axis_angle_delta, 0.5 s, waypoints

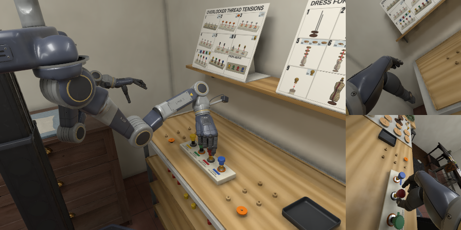R 522 -180 90, 0 0 -100, -31 -95 0, 21, tips 15 22 124, 15 73 126, 6 43 74, -10 40 66, -21 39 60. L 399 351 201, 50 0 -87, -87 0 -50, 96, tips 15 12 123, 21 -106 124, 4 -106 125, -13 -107 122, -28 -104 102. Base. Camera 93 -819 589, 36 84 -41, 90 -43 -8

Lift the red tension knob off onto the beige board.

right position: -0.1 0.1 0.0; rotation: 0.00 0.00 -1.00 18.4; gripper: 2.2; thumb: 0.0 0.0 0.0; index: 0.0 0.0 0.0; middle: 0.0 0.0 0.0; ring: 0.0 0.0 0.0; little: 0.1 0.0 -0.1
left position: 0.0 0.0 0.0
base: 0.0 0.0 0.0
